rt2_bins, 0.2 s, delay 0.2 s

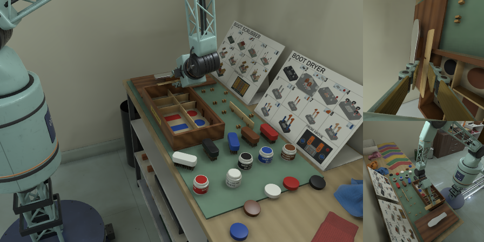R 692 136 906, 0 82 -57, 0 -57 -82, 24. Base. Camera 229 -1028 1525, 32 76 -56, 92 -39 0

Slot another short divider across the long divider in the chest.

0 128 128 128 128 128 128 255 128 128 128
